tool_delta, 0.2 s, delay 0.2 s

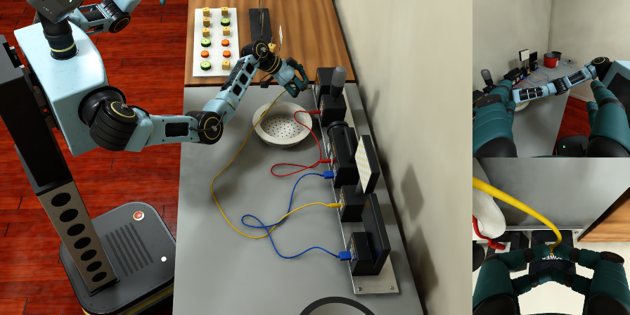R 224 1051 1172, 77 64 2, -3 0 100, 2, tips 19 -8 109, 19 10 109, -19 5 108, -19 -5 108. L -148 742 1221, 36 22 -91, -92 -11 -39, 112, tips 19 66 131, 19 -66 131, -19 -66 131, -19 66 131. Base. Camera 1981, 0 77 64, 100 0 0

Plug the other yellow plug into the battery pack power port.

R495500522500500500498t500507495i500489492m500491493r500509493 L500500500500500500500
